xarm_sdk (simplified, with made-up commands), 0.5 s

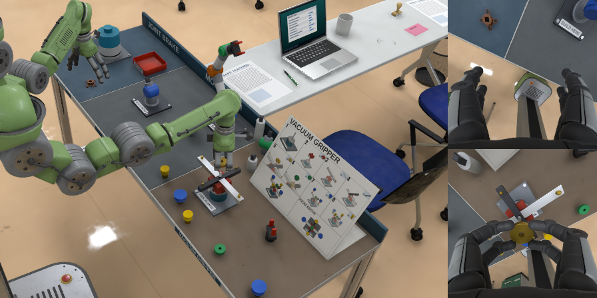R 662 -161 177, 0 -1 -100, -44 -90 1, 20, tips 19 -19 131, 18 17 131, -18 16 131, -18 -18 131. L 440 476 185, 3 0 -100, 53 -85 1, 126, tips 18 74 147, 18 -74 147, -18 -74 147, -18 74 147. Base. Camera -2 -1156 1400, 40 60 -70, 87 -50 7
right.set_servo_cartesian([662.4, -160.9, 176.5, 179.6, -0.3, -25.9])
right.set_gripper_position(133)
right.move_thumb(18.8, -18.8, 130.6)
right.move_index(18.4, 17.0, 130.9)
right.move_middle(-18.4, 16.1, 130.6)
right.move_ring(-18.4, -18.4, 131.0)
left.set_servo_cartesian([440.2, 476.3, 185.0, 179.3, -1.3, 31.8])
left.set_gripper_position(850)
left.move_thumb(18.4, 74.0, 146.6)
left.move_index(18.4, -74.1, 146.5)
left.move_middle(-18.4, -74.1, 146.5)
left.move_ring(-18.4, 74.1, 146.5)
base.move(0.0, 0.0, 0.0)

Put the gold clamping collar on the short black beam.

right.set_servo_cartesian([664.8, -153.7, 170.0, 180.0, -0.2, -25.8])
right.set_gripper_position(33)
right.move_thumb(18.7, -14.0, 128.3)
right.move_index(18.4, 8.0, 126.7)
right.move_middle(-18.4, 7.3, 126.5)
right.move_ring(-18.4, -8.4, 126.0)
left.set_servo_cartesian([440.1, 475.9, 185.2, 179.3, -1.3, 31.8])
base.move(0.1, 0.0, 0.0)
